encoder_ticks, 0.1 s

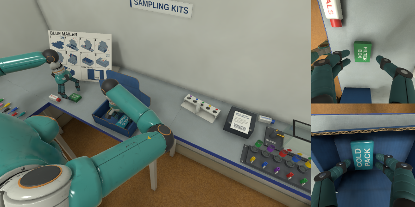R joints 71 32 -60 99 59 -94 -18, 458 -38 39, 14 1 -99, -5 100 0, 59, tips 0 -39 145, 12 37 147, -12 37 146. L joints 49 69 -40 98 83 -83 -144, 460 330 46, 1 -15 -99, 100 4 1, 62, tips 0 40 146, 12 -39 147, -12 -39 146. Torso joints 471. Base. Camera 63 -462 724, 59 35 -72, 50 -87 -1
2854,2412,1362,3175,2721,979,1843,59,0,-39,145,12,37,147,-12,37,146,2608,2838,1590,3163,2987,1102,413,62,0,40,146,12,-39,147,-12,-39,146,471,0,0,2048

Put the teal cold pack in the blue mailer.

2878,2424,1389,3211,2756,935,1867,60,0,-39,145,12,38,147,-12,38,147,2607,2838,1590,3162,2987,1102,413,62,0,40,146,12,-39,147,-12,-39,146,471,0,0,2048
